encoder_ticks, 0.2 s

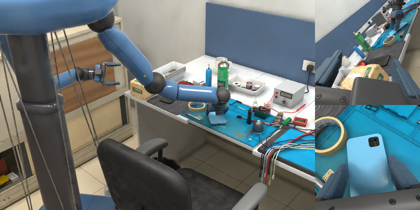R joints 72 28 52 42 -79 86, 377 -665 782, 64 15 -75, 23 -97 1, 77. L joints -19 7 77 93 -67 -147, 468 -134 930, 7 -100 2, -64 -6 -77, 94. Torso joints 686. Base. Camera -1325 -737 1774, 85 19 -49, 19 -98 -4
2870,2363,2635,2525,1150,3024,77,1833,2127,2929,3111,1283,380,94,686,0,0,2048

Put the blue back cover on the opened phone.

2871,2368,2619,2527,1159,3017,74,1833,2127,2929,3111,1283,380,94,686,0,0,2048
